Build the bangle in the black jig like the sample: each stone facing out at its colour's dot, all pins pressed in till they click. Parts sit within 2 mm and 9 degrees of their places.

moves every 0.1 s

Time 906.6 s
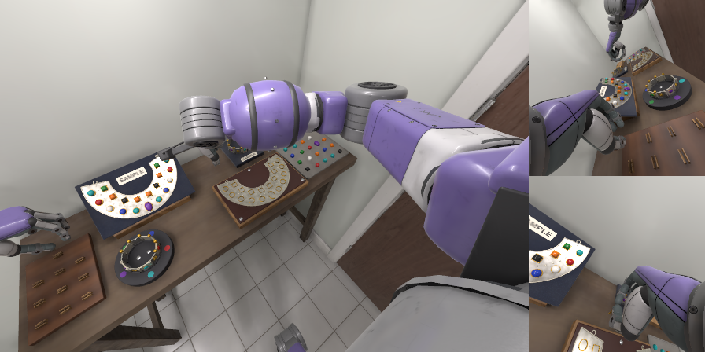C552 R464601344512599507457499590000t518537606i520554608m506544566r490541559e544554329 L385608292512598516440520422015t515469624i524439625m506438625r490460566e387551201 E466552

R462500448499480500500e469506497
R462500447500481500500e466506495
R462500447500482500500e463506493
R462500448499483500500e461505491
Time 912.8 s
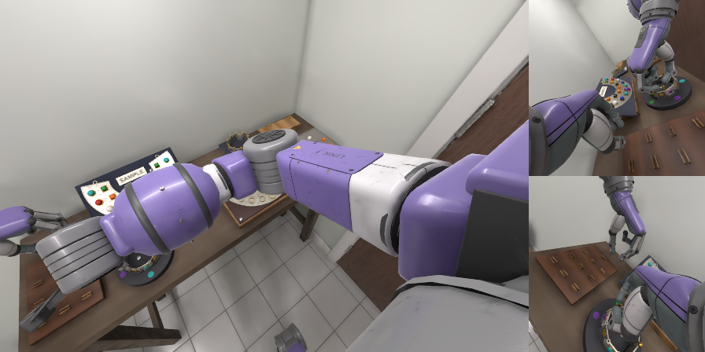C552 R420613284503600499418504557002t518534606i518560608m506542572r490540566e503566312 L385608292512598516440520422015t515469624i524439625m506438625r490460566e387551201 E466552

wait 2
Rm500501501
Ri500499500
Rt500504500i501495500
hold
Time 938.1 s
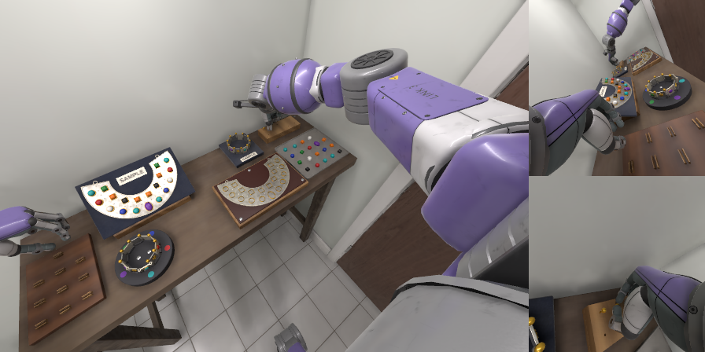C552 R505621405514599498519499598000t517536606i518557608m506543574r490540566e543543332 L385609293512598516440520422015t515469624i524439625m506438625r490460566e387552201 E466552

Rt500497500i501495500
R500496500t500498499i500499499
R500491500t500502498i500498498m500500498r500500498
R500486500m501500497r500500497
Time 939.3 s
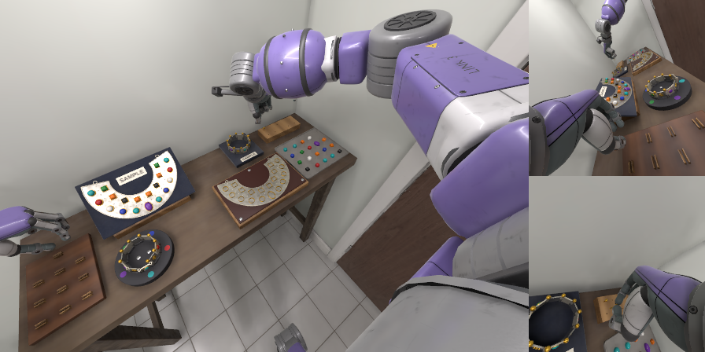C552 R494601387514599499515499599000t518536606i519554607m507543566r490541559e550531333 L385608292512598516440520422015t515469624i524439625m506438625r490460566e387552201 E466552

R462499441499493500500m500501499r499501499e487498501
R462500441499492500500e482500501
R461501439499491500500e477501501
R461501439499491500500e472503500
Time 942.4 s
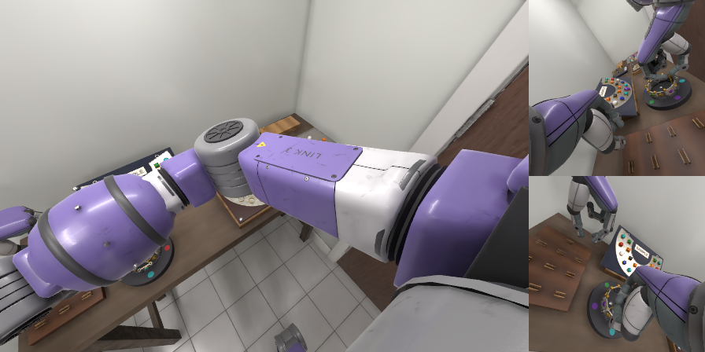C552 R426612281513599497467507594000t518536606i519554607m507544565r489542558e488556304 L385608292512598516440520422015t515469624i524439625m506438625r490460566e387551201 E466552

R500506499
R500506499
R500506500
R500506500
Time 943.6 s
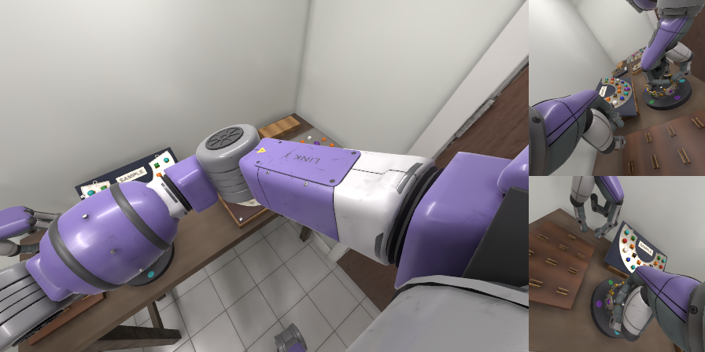C552 R426616281513599497467507594000t517536606i519554607m507544565r489542558e488558304 L385608292512598516440520422015t515469624i524439625m506438625r490460566e387552201 E466552

Rt501498500i500502500
Rt500498500i500502500
Rt500498500
R500497500499501503500
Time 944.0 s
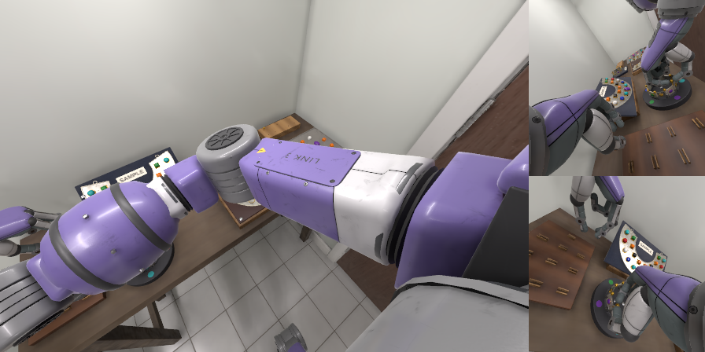C552 R426616281513599497467507594002t518534605i519556607m507544565r489542558e488558304 L385608292512598516440520422015t515469624i524439625m506438625r490460566e387552201 E466552

R500493500497501509500t500501500i500503500m500499504r500499503
R500492500496500510500i499503501m500500506r500499505
R500496500498500506500t499501501m500499507r500499505
Rt500500501m500500505r501499505
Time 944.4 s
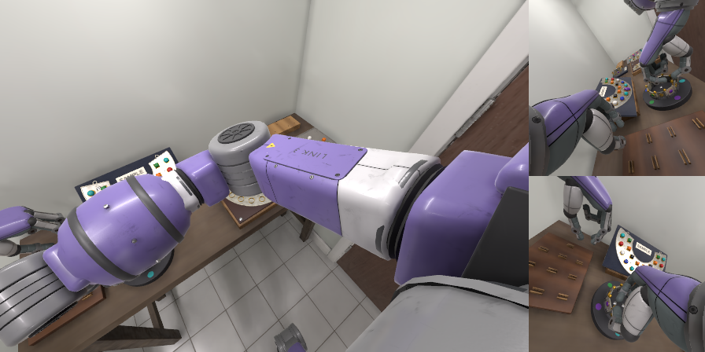C552 R426614280503600493467507594002t517535606i518559608m507543572r490541563e492559307 L385608292512598516440520422015t515469624i524439625m506438625r490460566e387551201 E466552

hold
Rm500500502
Rt500505500i501495500r500500501
hold
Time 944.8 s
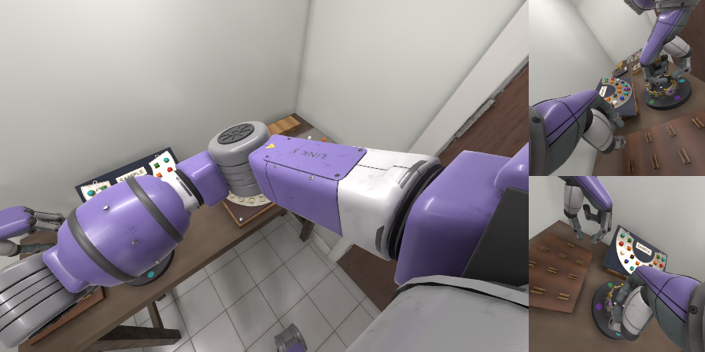C552 R426614280503600493467507594000t518536607i519557608m507543574r490540566e492559307 L385608292512598516440520422015t515469624i524439625m506438625r490460566e387551201 E466552

Ri501495500
Ri500495500
Ri500496500
Rt500503500
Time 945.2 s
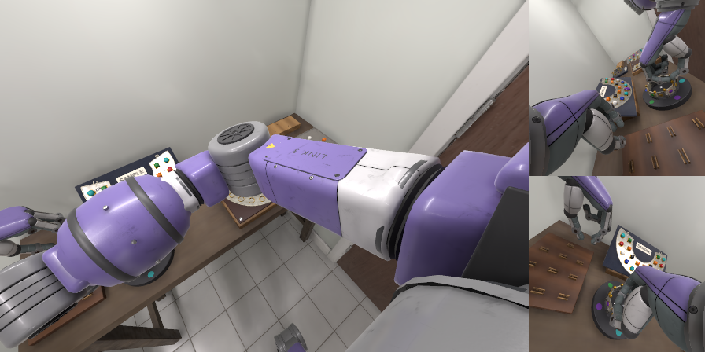C552 R426614280503600493467507594000t518539607i519552608m507543574r490540566e492559307 L385608292512598516440520422015t515469624i524439625m506438625r490460566e387551201 E466552

R500501500t500504500
R500503500t500505497i501494497r500500499
R500505500t502514491i503486490m500500497r500500497
R500507500t504521484i505479483
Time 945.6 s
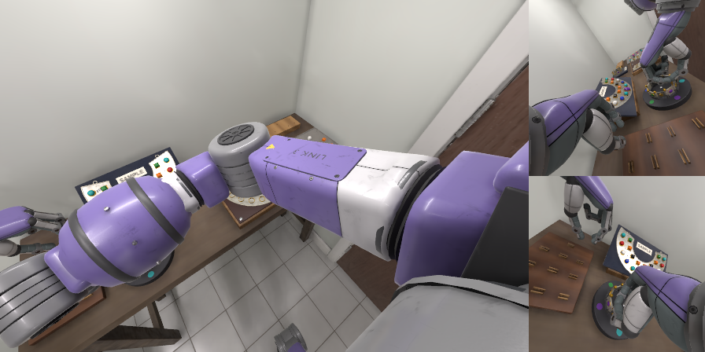C552 R425615280503600493467507594000t517541606i519551607m507543573r490540564e492559307 L385608293512598516440520422015t515469624i524439625m506438625r490460566e387552201 E466552

R500509500t504523482i505479482m500500497r500500497e503509498
R501510500500500500500m500500497r500500497e504512496
R502511500m500500497e505512497
R502510500m500500497r500500497
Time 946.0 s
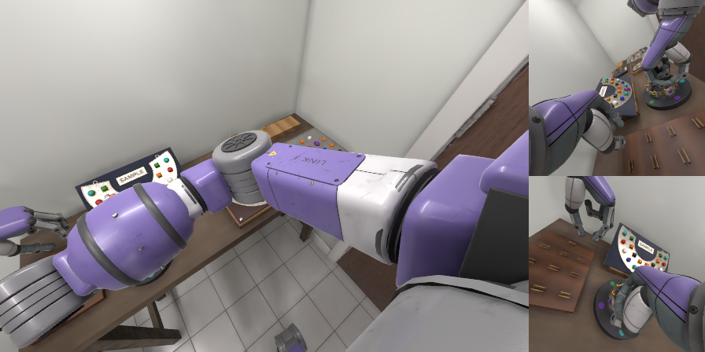C552 R425617280502600493467507594000t517541606i520550607m507543569r490540561e493562306 L385608293512598516440520422015t515469624i524439625m506438625r490460566e387551201 E466552

R502511500m500500497r500500497
R502513500t504522483i505479483m500500497
R502514500m500500497r500501498
Rt504523484i505480484m500500497r500501498
Rm500501498
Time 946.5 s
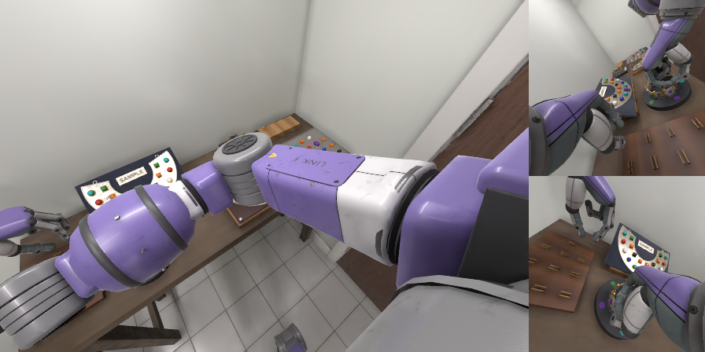C552 R425617280501600494467506594000t517540605i520550606m507543564r490541557e492563305 L385608293512598516440520422015t515469624i524439625m506438625r490460566e387552201 E466552

Rm500501498r500501499
hold
R502509500500500499500t504520487i504483487m499500500
R500503500t502509495i502494496m499499505r500499504
R500501500500500500500t500496501i499507501m500497507r500499505
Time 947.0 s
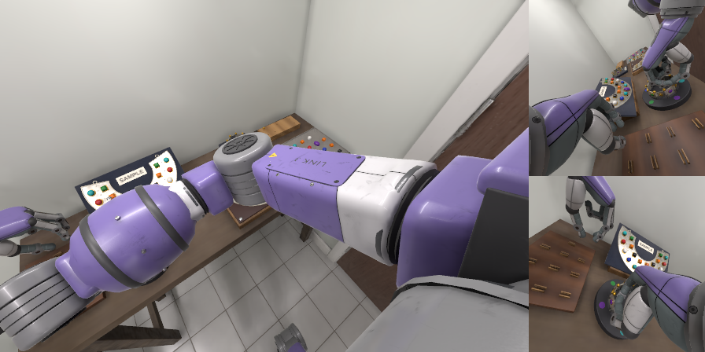C552 R425617280501600494467506594000t517541605i520550606m506544564r490542557e493563305 L385608292512598516440520422015t515469624i524439625m506438625r490460566e387552201 E466552

R500500500t500492502i498511502m500500506r500499505
R501494501m500500504r500499506
R501485502t500495501i499507502r500499505
R507474511m500500502
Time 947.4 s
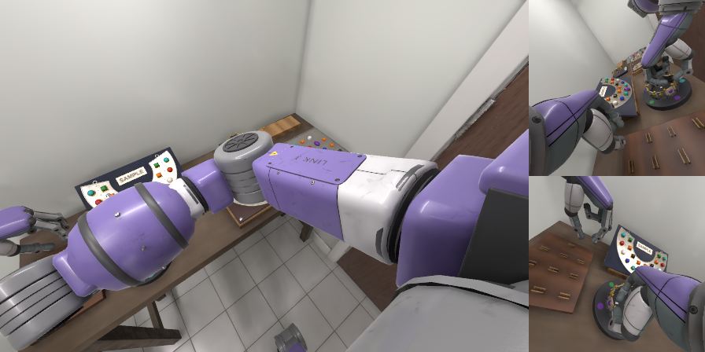C552 R425614280501600494467506594003t517533606i518561608m506543571r490540565e493562306 L385608292512598516440520422015t515469624i524439625m506438625r490460566e387551201 E466552

R515466524500501499500i500501500m500500502e513478523
R524467540501503499500i500499500m500500502e523468534
R531476551501505499500i500499500m500500502e534470537
R536489556501506498500m500501502e543483533
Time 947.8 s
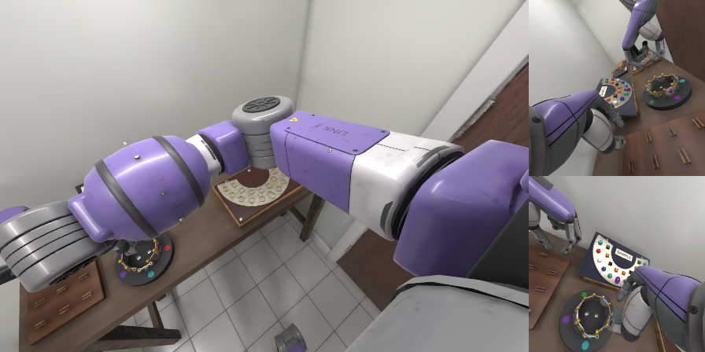C552 R434603295501600495470505595004t517533606i518561608m506543573r490540566e502552318 L385609293512598516440520422015t515469624i524439625m506438625r490460566e387552201 E466552

R537495558501506498500e547490528
R537499559501507498500e547492523
R536500558501509497500e545492518
R536500558502510497500e542491514
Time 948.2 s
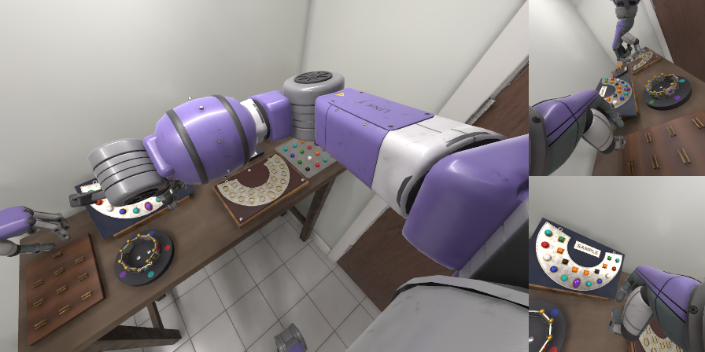C552 R449601319504600496480505598004t517533606i518561608m506544574r490540566e521548328 L385608292512598516440520422015t515469624i524439625m506438625r490460566e387551201 E466552

R536500557502510497500e539492510
R537501559502510497500e539492508
R536500558502510497500e535492505
R536500558501510497500e531492504
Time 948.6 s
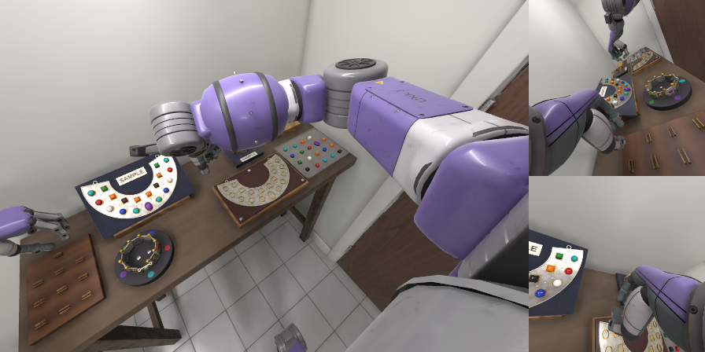C552 R464601342507600497494503600004t517533606i518561608m506544574r490540566e536545331 L385608293512598516440520422015t515469624i524439625m506438625r490460566e387552201 E466552

R537500559501510497500e528491503
R537500559501510497500e525496501
R536499559502509498500
R536501558502508498500
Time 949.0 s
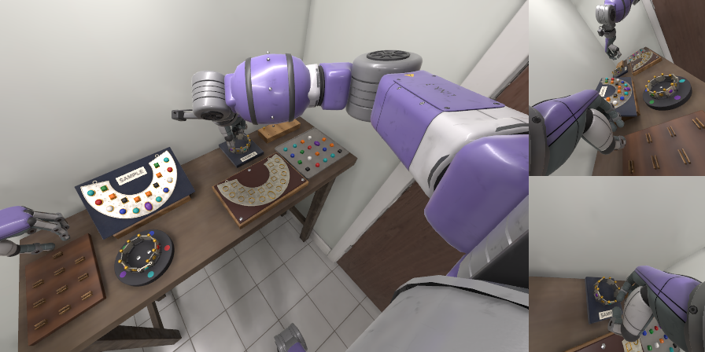C552 R479601366511599497508502600004t517533606i518561608m506544574r490540566e547543332 L385608292512598516440520422015t515469624i524439625m506438625r490460566e387551201 E466552

R537501559502507498500
R536506557501506498500
R536512557501505498500
R531522549501504499500e496506499
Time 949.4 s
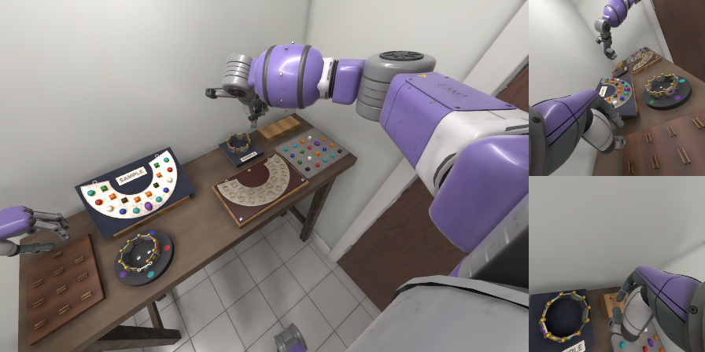C552 R494603390513599497517501598004t517533606i518561608m506544574r490540566e550543332 L385608292512598516440520422015t515469624i524439625m506438625r490460566e387551201 E466552

R522531536e491509499
R512530520501501500500
R504523509
R500513502
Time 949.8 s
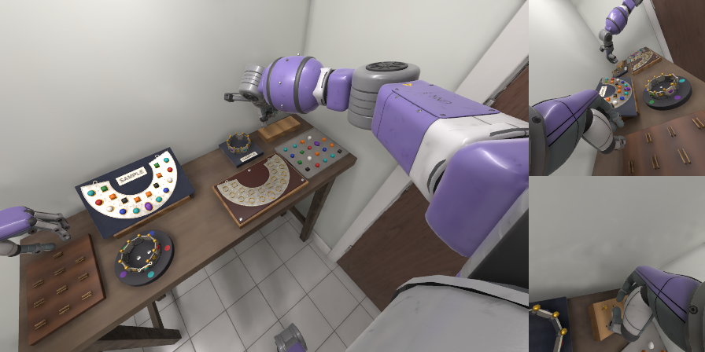C552 R501614400514599497520500598004t517533606i518561608m506544574r490540566e547547331 L385609292512598516440520422015t515469624i524439625m506438625r490460566e387552201 E466552

hold
hold
hold
hold
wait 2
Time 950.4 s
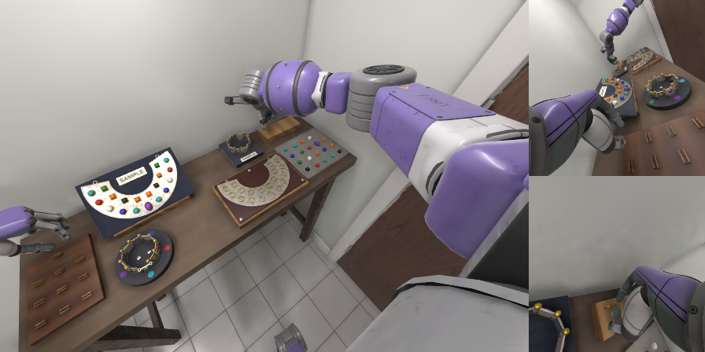C552 R501615400514599498520500598004t517533606i518561608m506544574r490540566e547548331 L385609293512598516440520422015t515469624i524439625m506438625r490460566e387552201 E466552

R497506501
R495511501
R496514501499499500500
R499512501
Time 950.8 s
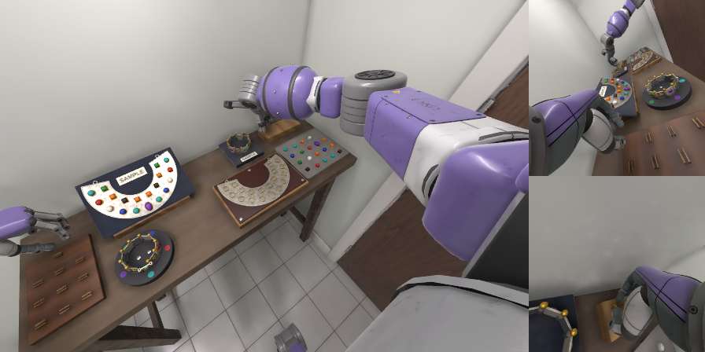C552 R500619401514599497519501598004t517533606i518561608m506544574r490540566e544549330 L385609293512598516440520422015t515469624i524439625m506438625r490460566e387552201 E466552

R500508500500500500500
hold
hold
hold
Rt500504500i500495500
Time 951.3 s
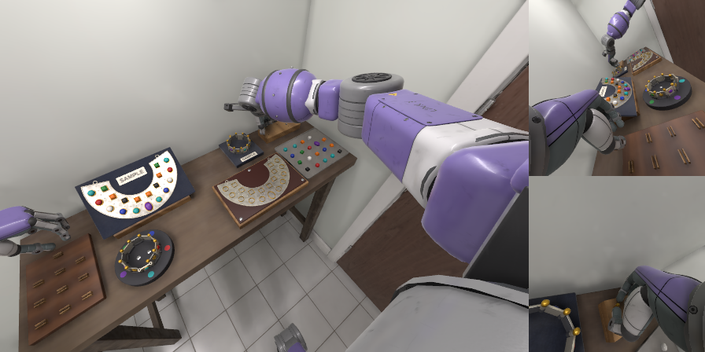C552 R499621401514599497519500598004t517533606i518561608m506544574r490540566e543551330 L385609293512598516440520422015t515469624i524439625m506438625r490460566e387552201 E466552

hold
Ri501495500
Rt500502500i501495499
Ri501495499
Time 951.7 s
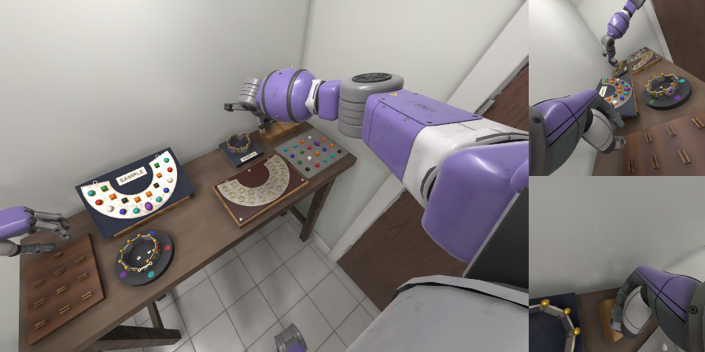C552 R499621401514599497519500598000t517537606i519555608m506544574r490540566e543550330 L385609293512598516440520422015t515469624i524439625m506438625r490460566e387552201 E466552

Rt500499499i500498499m500500499
Rt501501498i500498498m500500497r500500497
hold
R500498500t501504499i501497499m500500497r500500497
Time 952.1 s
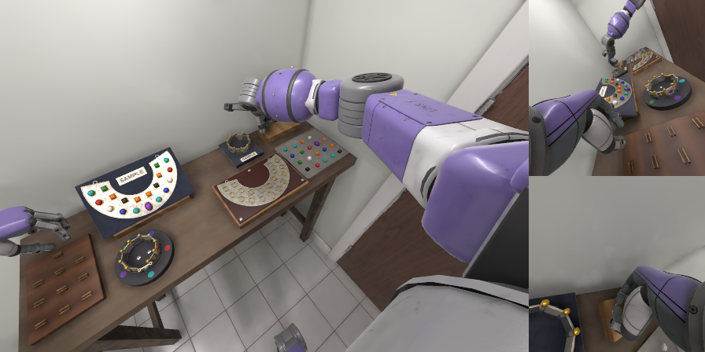C552 R499621401514599497519500598000t518536605i519554607m506544572r490540563e543550330 L385609293512598516440520422015t515469624i524439625m506438625r490460566e387552201 E466552

R500494500m500500497r500500497
R500488500m500500497r500500497
R500484500m500500497r500500497
R499480499i500496498m500500497r500501498
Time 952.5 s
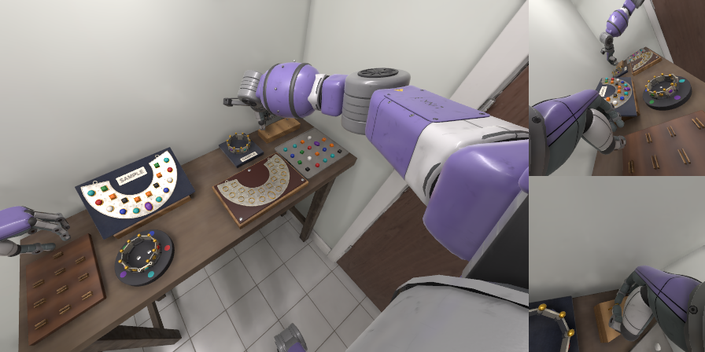C552 R499616401514599497519500598000t518537606i519554608m506544568r490540560e545549331 L385609293512598516440520422015t515469624i524439625m506438625r490460566e387552201 E466552

R498477497m500500497
R492473487500499500500
R482470470500498500500r499501499e510484503
R473473454500496500500
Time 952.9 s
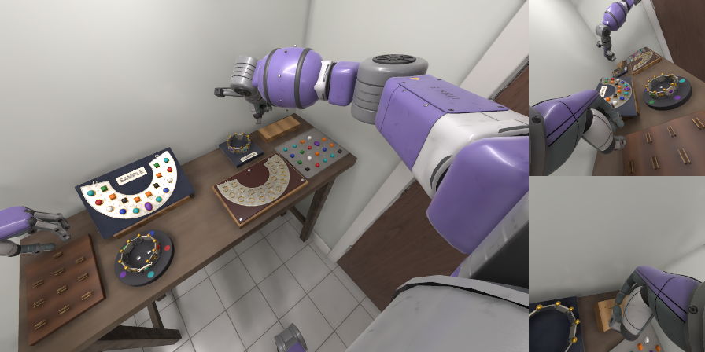C552 R494604392513599498517500599000t518536606i519554608m507544566r490541559e548544331 L385609292512598516440520422015t515469624i524439625m506438625r490460566e387551201 E466552

R468482443499493500500
R466492439499490500500
R465497437499488499500e492502500
R465500437499487499500e487502501
